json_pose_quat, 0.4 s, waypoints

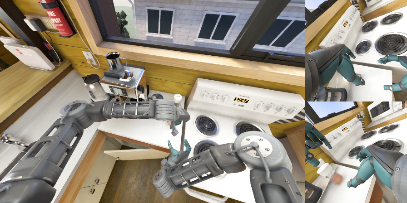R 415 -73 88, 84 29 -46, 33 -94 0, 84, tips 15 -2 124, 21 96 125, 4 96 125, -12 97 121. L 484 -50 184, -1 0 -100, -68 73 1, 56, tips 15 1 124, 15 -95 125, 6 -43 74, -10 -41 66. Base. Camera 229 22 714, 55 17 -82, 30 -95 0
{"right": {"position": [0.415, -0.073, 0.088], "rotation": [0.087, -0.843, -0.142, -0.511], "gripper": 0.084, "thumb": [0.015, -0.002, 0.124], "index": [0.021, 0.096, 0.125], "middle": [0.004, 0.096, 0.125], "ring": [-0.012, 0.097, 0.121]}, "left": {"position": [0.484, -0.050, 0.184], "rotation": [0.004, 0.364, -0.931, -0.003], "gripper": 0.056, "thumb": [0.015, 0.001, 0.124], "index": [0.015, -0.095, 0.125], "middle": [0.006, -0.043, 0.074], "ring": [-0.010, -0.041, 0.066]}, "base": [0.000, 0.000, 0.000]}

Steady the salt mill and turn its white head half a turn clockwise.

{"right": {"position": [0.484, -0.048, 0.077], "rotation": [0.093, -0.831, -0.148, -0.528], "thumb": [0.015, -0.003, 0.125], "ring": [-0.012, 0.097, 0.122]}, "left": {"position": [0.554, -0.019, 0.183], "rotation": [0.002, 0.449, -0.894, 0.001], "middle": [0.006, -0.044, 0.075]}}
